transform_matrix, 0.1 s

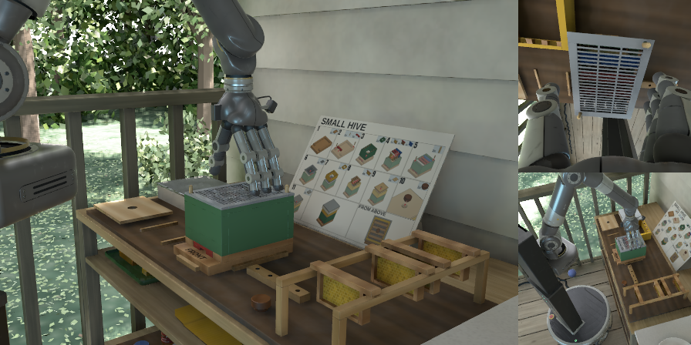R 494 -237 185, 1 0 -100, -56 -83 -1, 152, tips 0 -93 176, 30 91 178, 0 90 179, -30 91 178. Base. Camera -542 -611 445, 93 30 -23, 30 -95 0
matrix: 0.831 -0.556 0.015 0.494 -0.556 -0.831 0.004 -0.237 0.010 -0.011 -1.000 0.185; gripper: 0.152; thumb: 0.000 -0.093 0.176; index: 0.030 0.091 0.178; middle: 0.000 0.090 0.179; ring: -0.030 0.091 0.178
base: 0.000 0.000 0.000

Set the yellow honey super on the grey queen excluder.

matrix: 0.893 -0.450 0.013 0.511 -0.450 -0.893 0.006 -0.232 0.009 -0.011 -1.000 0.203; thumb: 0.000 -0.092 0.176; index: 0.030 0.090 0.178; ring: -0.030 0.090 0.178
